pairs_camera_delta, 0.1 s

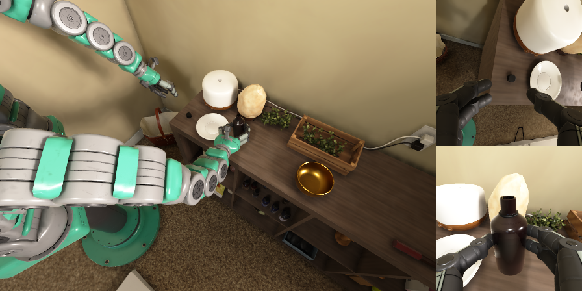R 77 -72 777, 41 -60 69, 91 26 -32, 39, tips 0 -28 145, 12 28 146, -12 28 146. L -209 -222 845, 49 35 80, 79 20 -57, 49, tips 0 34 146, 12 -33 147, -12 -33 147. Camera 1127, -2 -51 -86

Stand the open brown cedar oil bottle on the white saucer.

R: position x=-33 y=-17 z=+18 rotation rx=+1.0 ry=-2.8 rz=-0.7 grip=-15 thumb thumb_x=+0 thumb_y=+24 thumb_z=-9 index index_x=+0 index_y=-20 index_z=-5 middle middle_x=+0 middle_y=-22 middle_z=-7 | L: position x=+0 y=+0 z=+0 grip=+1 thumb thumb_x=+0 thumb_y=+1 thumb_z=+0 index index_x=+0 index_y=+0 index_z=+0 middle middle_x=+0 middle_y=+0 middle_z=+0
